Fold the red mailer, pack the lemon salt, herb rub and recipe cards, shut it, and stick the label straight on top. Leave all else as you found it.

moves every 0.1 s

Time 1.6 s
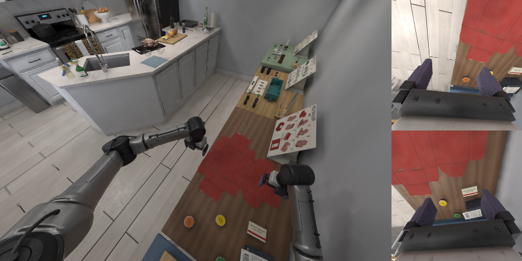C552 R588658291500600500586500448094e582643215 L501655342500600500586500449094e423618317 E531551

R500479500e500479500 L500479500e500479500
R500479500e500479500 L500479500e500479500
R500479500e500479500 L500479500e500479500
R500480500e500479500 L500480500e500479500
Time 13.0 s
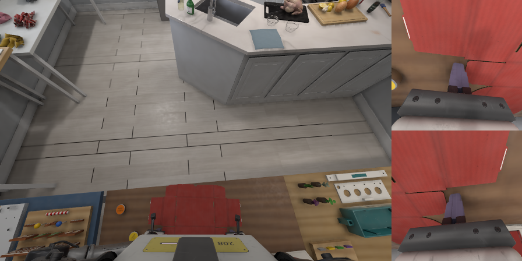C569 R550730180496600500600504505000e614631168 L447730183504600500600496491000e380634188 E500569

R494500499 L507500500
R496499500501500500500 L506500500
R497499500504500500500 L504500500504500499500
R498498500508501501500 L501499500508500499500
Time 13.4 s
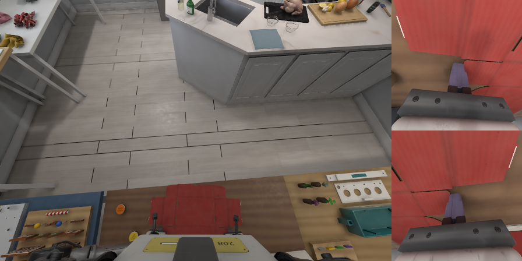C569 R549730180496600502600504505000e612631167 L449730183504600502599496491000e381635187 E500569

R498498499510501501500 L502498499510499499500
R498498499510503502500e497495489 L502498499510497498500
R498499500506506505500 L502499499506494495500
R498499499503507509500 L502499499502492491500e494494498
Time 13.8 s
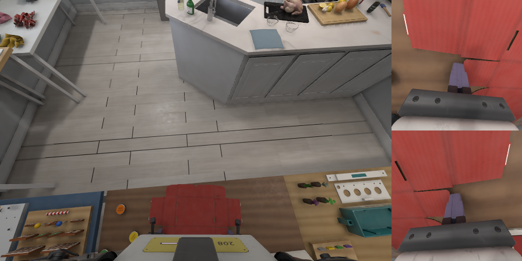C569 R548729180493599514600507500000e612629163 L449729182507599514600494495000e381634183 E500569

R498498500501505514500 L503499500500495486500
R498497500500502518500 L504498500500498482500
R498494500500499519500 L505494500500500480500
R498490500500498519500 L506491500499502480500
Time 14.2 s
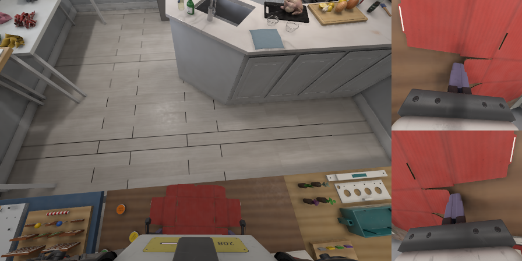C569 R548728180472595515596529497000e617625164 L449728182528595515596471499000e376629183 E500569

R493486500499498518500 L507486500498502482500
R490484500498499515500 L509484500497502485500
R486484501497499510500 L513483499497502490500
R485485501496498505500 L515484500496502495500
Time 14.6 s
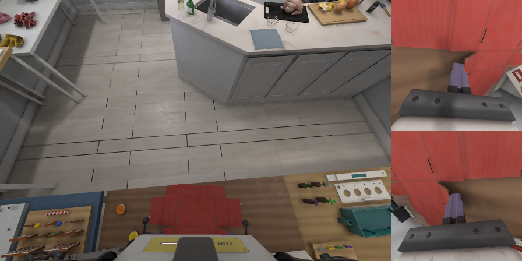C569 R544722180452587512588548498000e622622168 L453722182548587510588452498000e372625185 E500569

R484486501496497499500 L517486500496502501500e500506517
R483488501496497494500 L518488501496502506500e505511518
R481490501495498485500 L519490500496501515500e514518514
R481493500495499477500e477523500 L518493500496501523500
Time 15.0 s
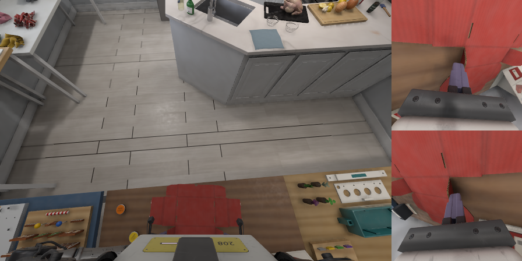C569 R537717180460591505592540498000e622626172 L460717182541591504591459498000e374629191 E500569

R483500500496499476500 L517500499496502524500
R485507500497499480500 L515507499497502520500
R484508500498499486500 L516508499498501515500
R482506500499500490500 L518506500500500511500
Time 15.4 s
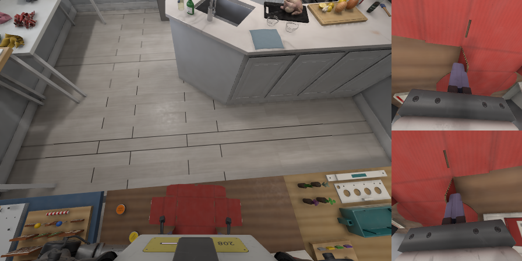C569 R530717180486599500599514498000e609636170 L467717182514599500599486497000e386640191 E500569

R482508500500500492500 L519509500500500508500
R482510500500500494500 L519511500500500506500
R484512501500500495500 L516512500500500505500
R486513501500500496500 L513513500500500504500
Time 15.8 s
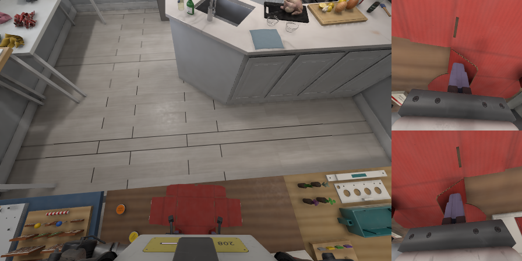C569 R523721180496600500600504498000e598641168 L474721182504600500600496497000e396646189 E500569

R490514500500500497500 L510514500500500503500
R492514500 L508514500e513506503
R495513500 L505512500e509504504
R497510501 L503510500e505503502
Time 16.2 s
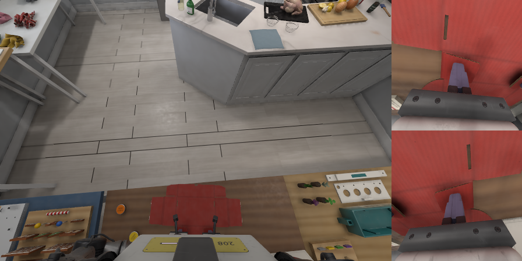C569 R520727180499600500600501498000e592644168 L478727182501600500600499497000e402649189 E500569

hold
R501499500 L500499500
R504485500e510496500 L496485500
R508468500e518490498 L492468500
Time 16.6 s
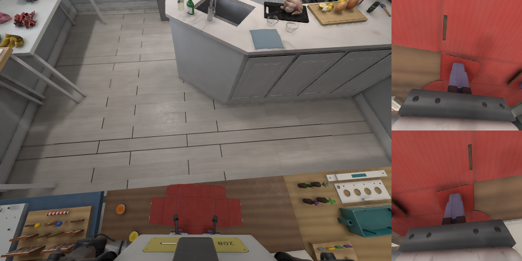C569 R520726181498600500600502498000e593644168 L477726182501600500600499497000e401649189 E500569

R510458500e522486495 L490458499
R509458500e519486493 L491458499
R506473500e512491495 L494473500
R503489500 L497489500
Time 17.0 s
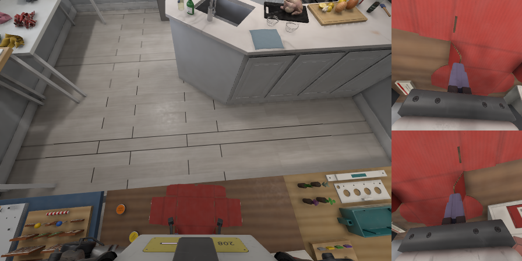C569 R523711181498600500600502498000e601639166 L474711182502600500600498497000e394645188 E500569

hold
hold
R501498515 L499498516
R503496533 L498496534
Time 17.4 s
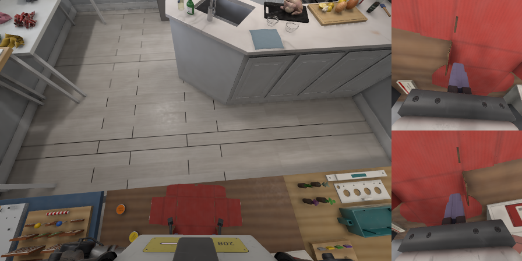C569 R524710182498600500600502498000e601639167 L474710183502600500600498497000e394645189 E500569

R509496552 L493497552e491500528
R515499558500501500500 L486499558500499499500e486497534
R525505557500502501500 L476505558500498499500e479491533
R533511554500502501500 L468510555500497499500e476485530
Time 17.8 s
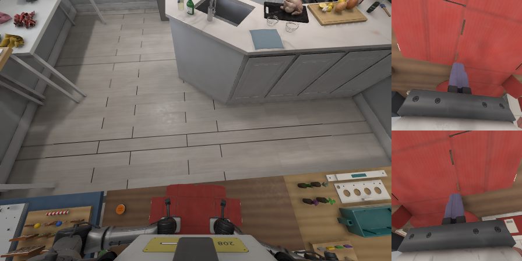C569 R530709204498600500600502496000e605642178 L468710206503600500600497499000e388643201 E500569

R539514551500502501500 L464514553500497499500e475482528
R540515550500503501500 L462516552500497499500e477481526
R540516551500503501500 L462516552500497499500e480482524
R537517547500503501500 L465517548500497499500e484484521
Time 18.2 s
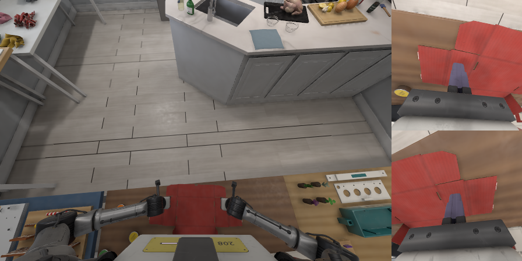C569 R546716225497600500600503493000e615639191 L453716228504600500600496503000e379636212 E500569

R524519531 L477519532
R511520513 L489520514
R502514500 L498513500
L500505498
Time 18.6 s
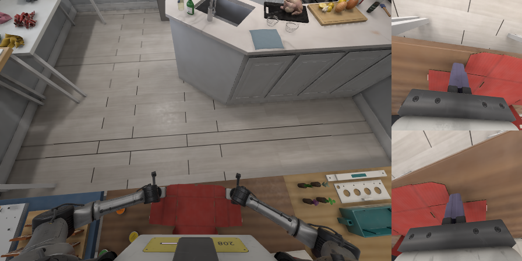C569 R553723234496600500600504491000e616639195 L447723236504600500600496505000e378635216 E500569

hold
L500500500
hold
hold
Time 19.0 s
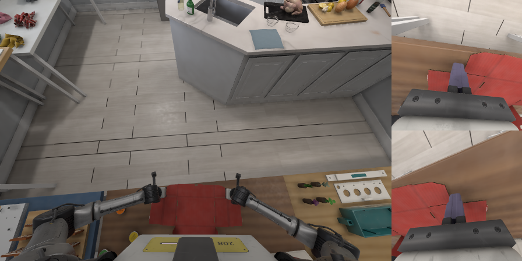C569 R553723234496600500600504491000e616639195 L447723236504600500600496505000e378635216 E500569

R500506501 L503506501
R499511501 L505511501
R499514501 L506514501
R499513500 L505513501
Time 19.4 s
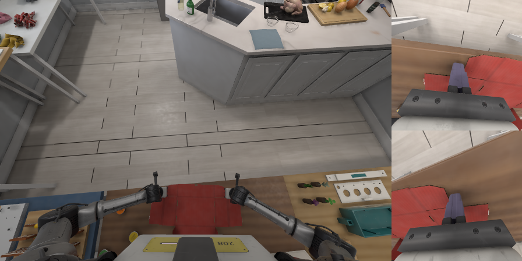C569 R553727234496600500600504491000e614640196 L448727236504600500600496505000e381637216 E500569

R498510500 L504510501
R498506500 L503506500
R497503500 L503502500
R497501500500501501500 L503501500
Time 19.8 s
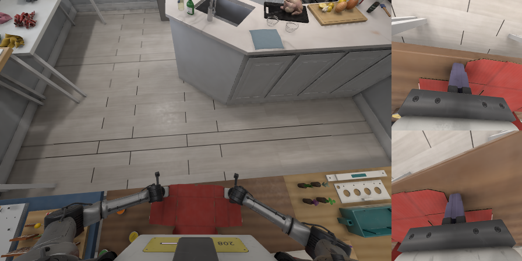C569 R552730234496600500600504491000e612642196 L450730237504600500600496505000e383639216 E500569

R496500500 L504500500
R496500500 L504500500
R497499500496499500500 L503499500496500499500
R498498500492499501500e500501513 L502499500492501499500
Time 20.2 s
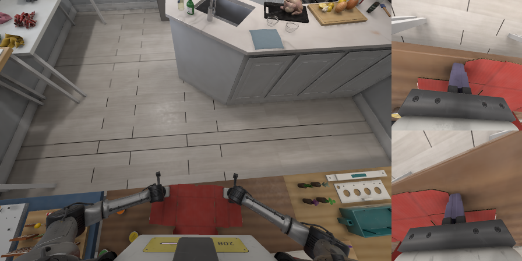C569 R551730234496600498599504491000e612642196 L451730236504600498600496505000e384639216 E500569

R498498501490499501500 L502498501490502499500
R498498501490498502500 L502498501490503499500
R498499500494495505500 L502499501494505495500
R498499501498492509500 L502499501498507491500
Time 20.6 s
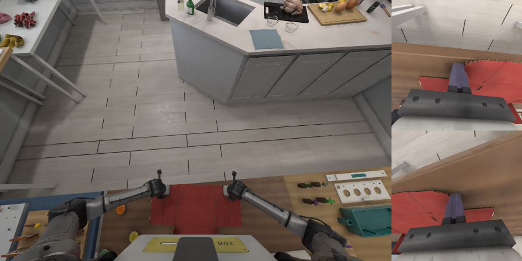C569 R551730234493599486600507494000e612642201 L451730237506599486600494500000e384639221 E500569

R498498500499494514500 L503499500499505486500
R497497500500498518500 L503497500499502482500
R497494501501501520500 L504494500500499480500
R497490500501502519500 L505491500501498480500e484486501
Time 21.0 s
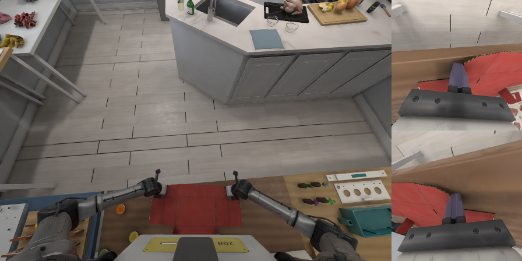C569 R550728234471595486596529499000e618638202 L452728237528595484596471497000e379634221 E500569

R494487500502502517500 L507487500501498482500
R490484500503502515500 L510484501502499485500
R487483500503502510500 L514483500503499490500
R485484499503501505500 L516484499504498495500
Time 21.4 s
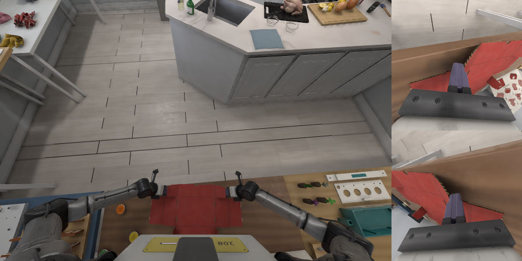C569 R547722234452587490588548497000e623634201 L455722237548587488588452497000e374630221 E500569

R483486500504501499500 L517485498504498500500
R482488499504502494500 L518487498504498506500
R481490499504502485500 L519490499504498516500
R482493500504502476500 L518493500505498523500
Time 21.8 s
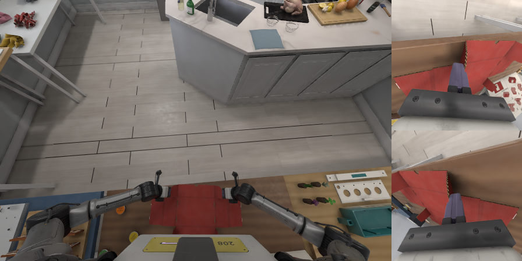C569 R540717234459591496591541498000e619637196 L462717236540591494592460497000e377634216 E500569

R483500501504502476500 L517500501505498524500
R485507502503501480500 L514507501504499520500
R485508501501500485500 L516508500502499514500
R482506501500500489500 L518506500501500510500
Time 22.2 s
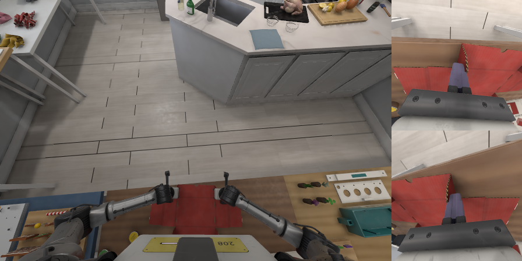C569 R533717235487599500599513498000e605646194 L469717236514599500599486498000e389644214 E500569

R480508500500500493500 L519509499500500508500
R481511500500500495500 L519509500500500506500
R484512500500500495500 L516511500500500505500
R487513500500500495500 L513513500500500504500e520509505
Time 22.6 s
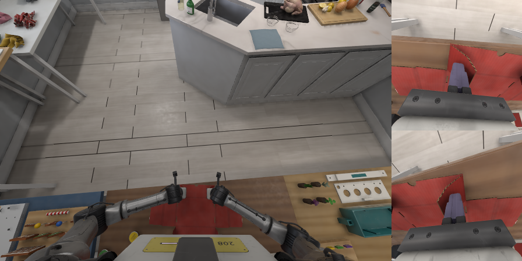C569 R525721235495600500600505498000e595651195 L477721236504600500600496497000e400650215 E500569

R490514500 L510514499500500503500e516507505
R493514500 L508514499
R496513500 L505513499
R497510500 L503510500
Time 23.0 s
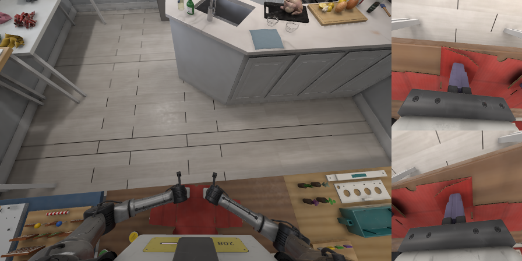C569 R522727235498600500600502498000e589654196 L480727236502600500600498498000e405652216 E500569

R499506500 L501506500
R500499500e501500503 L500499500
R504484500e509497502 L496485500
R508468500e516494499 L492468500
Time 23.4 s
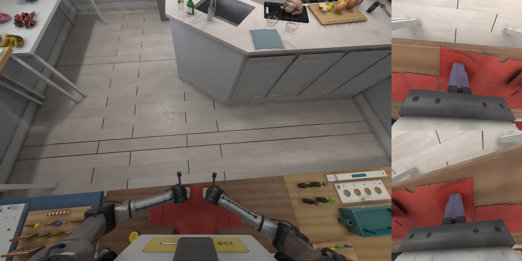C569 R522726235498600500600502498000e590653197 L480726236502600500600498497000e405652216 E500569

R510458499e518492497 L490458500
R509458499e516493497 L491458501
R506472500e510495499 L494472501
hold
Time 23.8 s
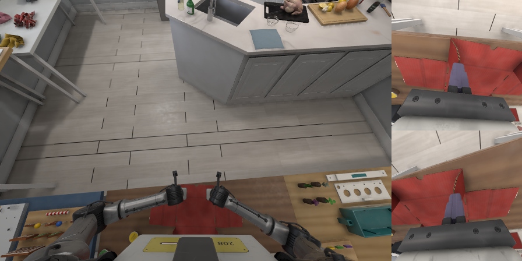C569 R526710235498600500600502498000e597650195 L476710236502600500600498497000e398648217 E500569

L499499500
hold
hold
hold
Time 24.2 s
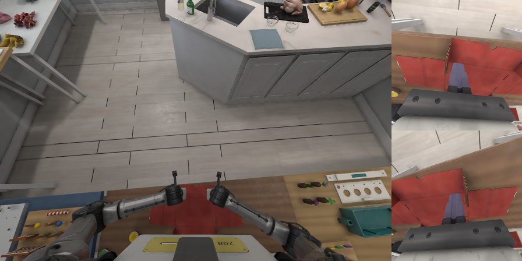C569 R526710235498600500600502498000e597650196 L476710236502600500600498497000e398648217 E500569

hold
R500498500500500500540 L500500500498500500540
R500489499500499500540 L498500501490500500540
R501480497499495500540 L496499502479500501540
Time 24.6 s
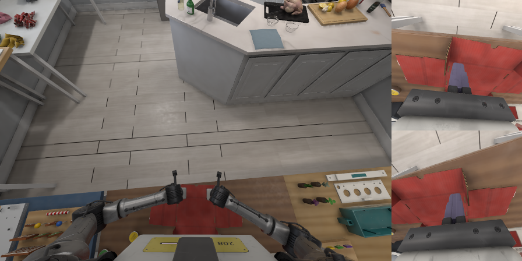C569 R526708235498600500600502498000e597650196 L476710236502600494600498498000e398648218 E500569

R502482489498483501540 L495498504468500501540
R503490481497470503540 L494496504460501501540
R504495475496463504540 L493494505457501501540
R504497474495461505540 L494493505456500501535
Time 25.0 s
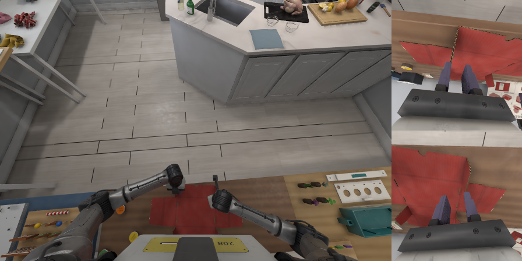C569 R527703228495600495594506534036e604647199 L473709238499584446600499497030e403649228 E500569

R504497474495460505540 L494494506457500501500e525501534
R504497474495460505540 L495497506460501501500e525495543
R505497474495460504533 L496512506471501501500e527495540
R505497474495461504500 L498529504483500501460e533500525
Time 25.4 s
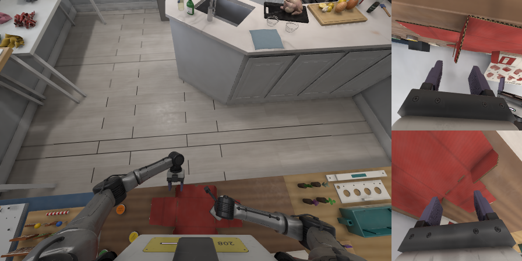C569 R528702217494599485560515579072e610644206 L471709240498544410600499497056e413648242 E500569

R505497473495461505500 L500533500492500501460e531504511
R505497474495462505500 L501526499498500501460
R504498481496470503500 L502514501
R502499487498480502500 L502505500501500500460
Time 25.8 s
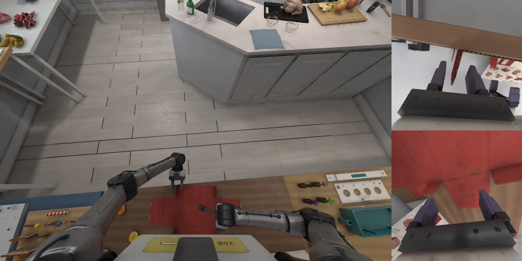C569 R530701207498597477512523597087e611643212 L471720241498537407600500497038e424650245 E500569

R500499493499490501500 L501501500501500500462
hold
hold
L500500500
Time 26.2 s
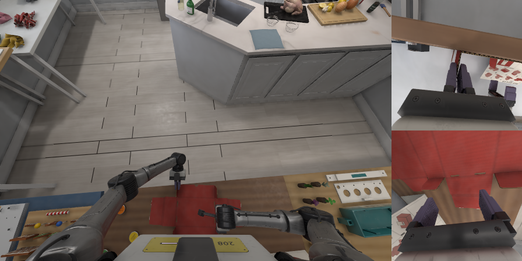C569 R530700205500597476503524597087e611643212 L472720241497538407600500497003e424650245 E500569

hold
hold
L500498497507500500500
L500495494515500500500
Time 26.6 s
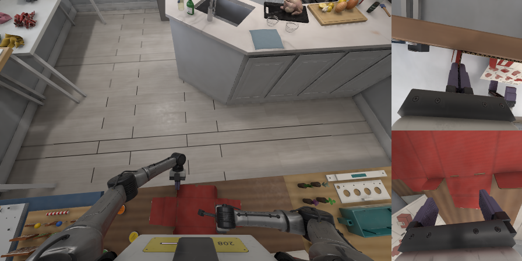C569 R530700205500597476503524597087e611643212 L472720240497540409600500497002e422650245 E500569

L499492490524500499500
L499490486531500499500
L499490482537500499500
L499492479540500499500
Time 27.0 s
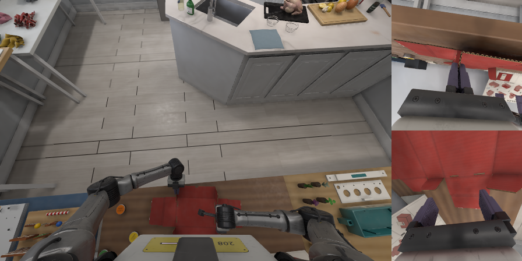C569 R530701205499597476503524597087e611643212 L472716235498574432600500497002e405646238 E500569

L499495477542500499500
L499498476542500499500
L499502476541500499500
L500505476539500499500
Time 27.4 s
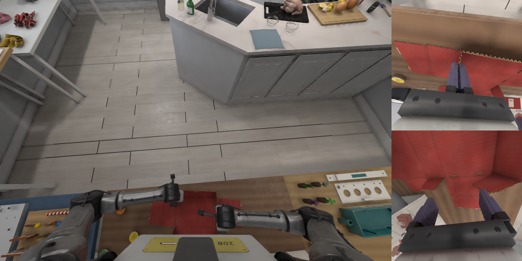C569 R530701205499597476503524597087e611643212 L471713226499599485600500498002e394645225 E500569

L500508479535500499500e497505463
R501501500 L500509482530500499500e501505468
R501507500 L500508486523501500500e503504476
R500514500 L500507490515501500500
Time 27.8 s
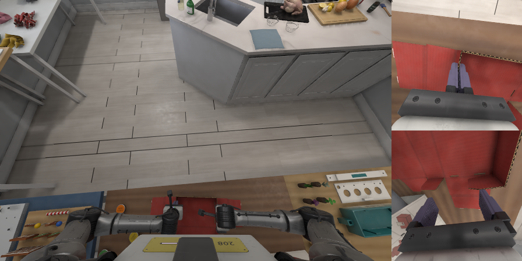C569 R530701205500597476503524597087e611643212 L471715219501595530600500498002e393646211 E500569

R500517500 L500505495507500500500
R500516500 L500503498
R500513500
R500510500 L500502499499500500534
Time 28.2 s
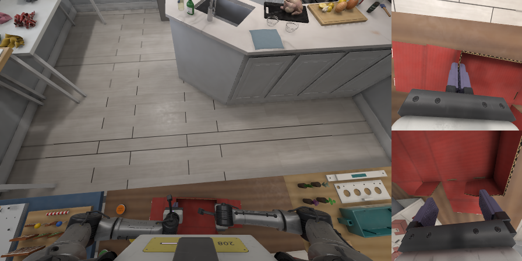C569 R530708205500597476503524597087e610644212 L471716218501593536600500498002e394647209 E500569

hold
hold
hold
hold
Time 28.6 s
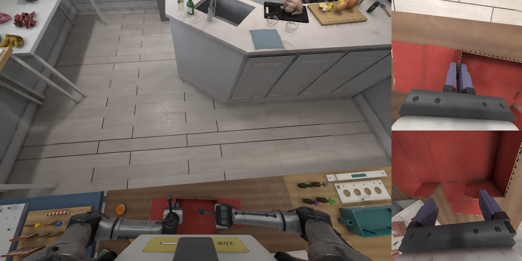C569 R530709205499597477503523597086e610644212 L471716218501593536600500498012e394647209 E500569

hold
hold
hold
hold
hold
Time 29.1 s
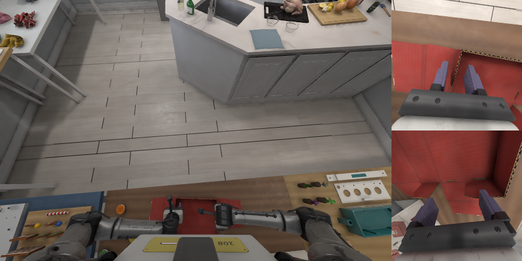C569 R530709206499597477503523597086e610644212 L471717218501593536600500498036e394647209 E500569

hold
hold
L500487500500500500520
L500475498
L499472486502500500500
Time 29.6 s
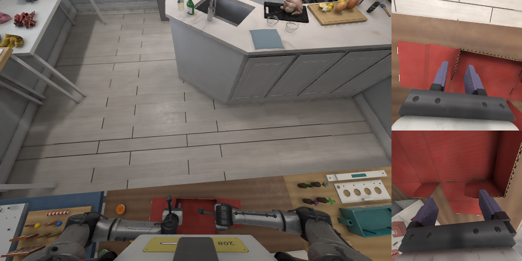C569 R530709206499597477503523597086e610644212 L471710217501593536600500498040e393646209 E500569

L498478472505500500500e496498483
L498487457508500500500e500499475
L497496450509500500500e504500469
L497500446510500500500e507500465
